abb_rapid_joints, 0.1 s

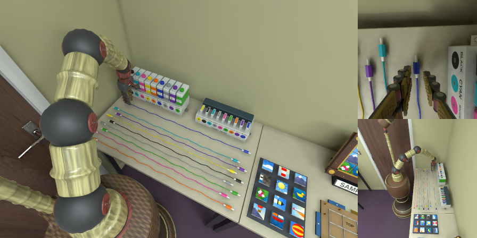R joints -29 41 24 72 7 40 -66, 624 363 865, -1 9 -100, 100 0 0, 24. Torso joints 264. Base. Camera 60 -253 1708, 54 25 -80, 44 -90 2
MoveAbsJ [-29.5,40.7,24.1,72.4,7.3,40.3,-66.2], vmax, fine, tool0;
g_MoveTo 23.9;
Set_torso [263.7];
Set_base [0.0,0.0,0.0];

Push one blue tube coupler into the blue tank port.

MoveAbsJ [-29.5,41.9,24.7,72.1,7.5,38.7,-66.6], vmax, fine, tool0;
